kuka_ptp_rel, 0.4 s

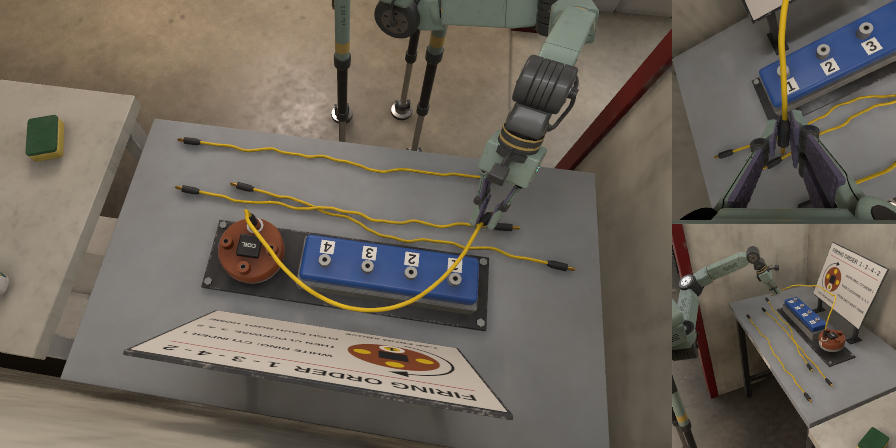R joints -62 111 67 88 74 84 5, 808 76 159, 44 -17 -88, -60 -79 -15, 15. Torso joints 529. Base. Camera 1116 -191 922, -38 0 -93, 6 100 -2

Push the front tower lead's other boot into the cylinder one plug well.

PTP_REL {A1 -5.32, A2 -3.84, A3 -0.43, A4 12.96, A5 12.96, A6 -19.16, A7 -23.98}
GRIP(0.0)
